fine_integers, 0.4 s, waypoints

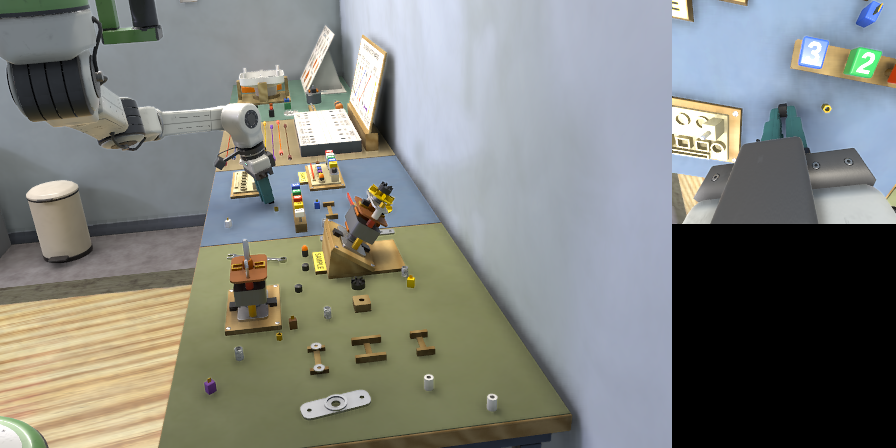R 609 567 20, 18 7 -98, 35 -94 0, 11. Base. Camera 658 -991 608, 8 91 -40, 99 -11 -6
60927,56716,2046,-30402,-5521,-2956,1078,0,0,0

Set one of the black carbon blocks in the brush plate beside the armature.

60945,55750,5455,-30612,-4553,-2983,26,-10,6,2
